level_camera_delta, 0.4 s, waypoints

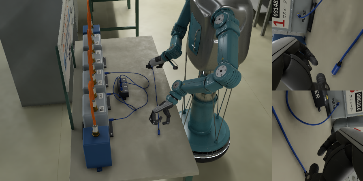R 108 1154 1648, -6 84 54, -99 0 -11, 13, tips 18 27 106, 17 67 107, 7 44 74. L 115 1153 1123, 2 84 -55, 100 0 3, 12, tips 17 -28 106, 17 -66 108, 6 -43 74. Base. Camera 1204, 0 63 78, 100 1 0

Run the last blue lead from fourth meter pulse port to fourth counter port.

R496498556500499500501t500500500i500499500m500500500 L500500500500500500501t500500500i500500500m500500500 B500500500
